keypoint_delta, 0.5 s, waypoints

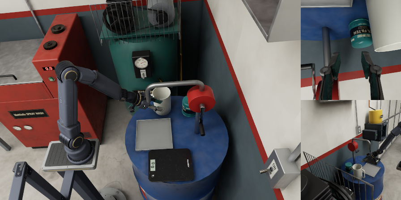R -33 904 759, 76 63 18, -16 -10 98, 40. Camera 1073, -7 75 66, 100 9 0

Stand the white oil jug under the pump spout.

R493487541513484521494494517
